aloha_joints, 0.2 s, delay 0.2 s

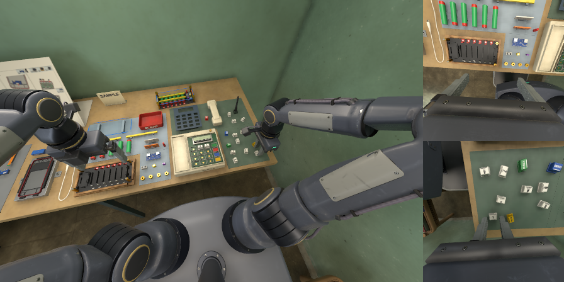R joints 61 9 57 128 -36 52 -74, 317 -274 38, 0 1 -100, 100 6 0, 26. L joints -28 -11 -19 115 -24 79 15, 300 265 178, 0 0 -100, 0 -100 0, 110. Torso joints 408. Base. Head -12 57. Camera 39 -14 606, 53 -11 -84, -20 -98 0
[-0.482, -0.191, -0.323, 2.014, -0.413, 1.387, 0.258, 1.00, 1.067, 0.161, 1.003, 2.230, -0.622, 0.901, -1.287, 0.24, 0.408, 0.000, 0.000, 0.000, -0.203, 0.999]

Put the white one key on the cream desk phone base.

[-0.482, -0.191, -0.323, 2.014, -0.413, 1.387, 0.259, 1.00, 1.039, 0.187, 0.986, 2.248, -0.677, 0.883, -1.229, 0.24, 0.408, 0.000, 0.000, 0.000, -0.203, 0.999]
